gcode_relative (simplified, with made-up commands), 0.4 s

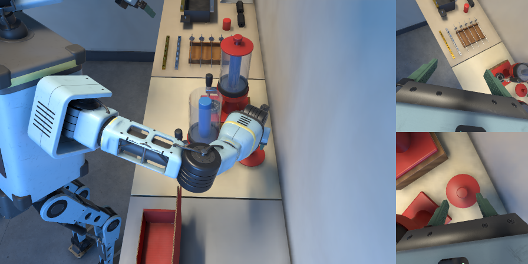R 494 -512 93, 29 11 -95, 37 -93 0, 65. L 546 65 384, 59 0 -81, -1 -100 0, 110. Base. Camera -262 -895 1106, 50 42 -76, 65 -76 1

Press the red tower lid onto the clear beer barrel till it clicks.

T1 G91 G1 X9.1 Y3.0 Z-32.9 A0.3 B0.3 C-0.1 S64.6
